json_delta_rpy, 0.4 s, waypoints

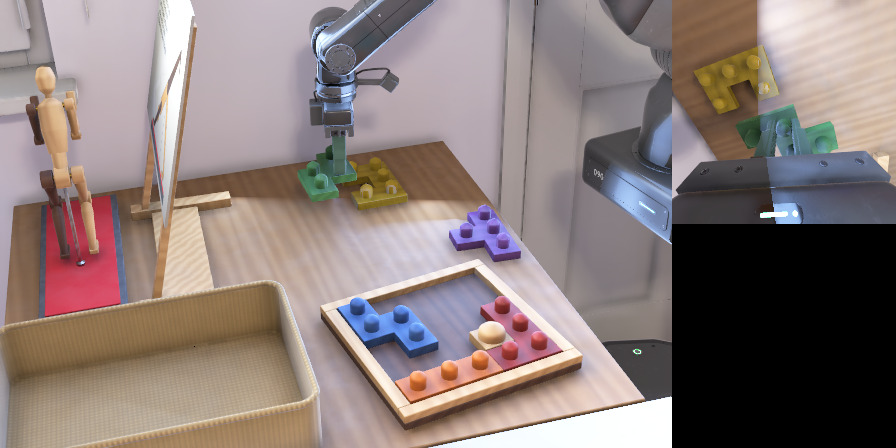R 578 -239 101, 0 -1 -100, 35 94 0, 21. Camera 1135 1130 863, -32 -80 -51, -92 39 -5

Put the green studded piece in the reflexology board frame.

{"arm": {"position": {"x": -30.4, "y": 140.9, "z": 12.7}, "rotation": {"roll": 0.6, "pitch": 0.3, "yaw": 2.4}, "grip": 0.00}}
